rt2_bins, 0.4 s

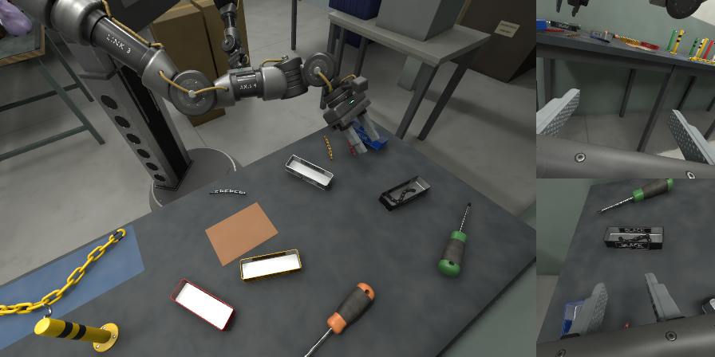R 779 -239 81, 65 -38 -65, -52 -86 -2, 48. L 340 94 -16, 38 -92 -7, -92 -38 0, 110. Camera 668 -718 507, -19 59 -78, 97 23 -6

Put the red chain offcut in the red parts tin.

0 104 163 114 130 136 106 144 128 128 128 128 128 128 0
